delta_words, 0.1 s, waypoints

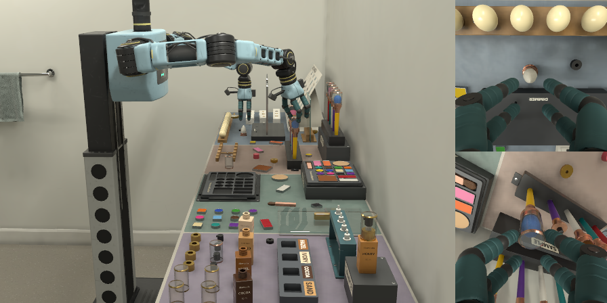R 251 410 1928, 30 94 17, -44 -2 90, 29, tips 19 -22 131, 19 23 131, -19 20 131, -19 -20 131. L 70 516 2423, 0 100 0, 7 0 100, 28, tips 18 22 131, 19 -22 131, -19 -22 131, -19 22 131. Base. Camera 1424, 0 27 96, 100 2 0

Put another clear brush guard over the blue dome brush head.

R left 1 down 2 tipright 1 open 10t500494500i500506500m500506500r500494500 L left 1 down 1 away 1t500500500i500500500m500500500r500500500 B500500500
